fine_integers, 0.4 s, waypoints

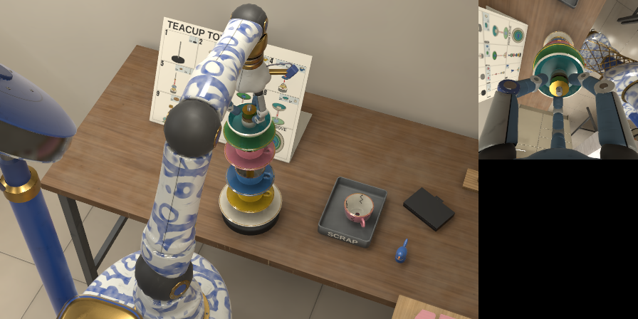R 487 -24 387, 0 0 -100, -99 17 0, 38, tips 0 -27 146, 23 14 147, -24 13 146. Camera -632 -431 1686, 59 23 -78, 34 -94 -2
48676,-2385,38655,-20278,23973,40,3842,0,-2730,14648,2333,1377,14674,-2370,1343,14648

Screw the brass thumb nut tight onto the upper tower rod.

48634,-2376,38593,-20236,23986,42,3216,0,-2330,14648,1983,1127,14674,-2070,1193,14648
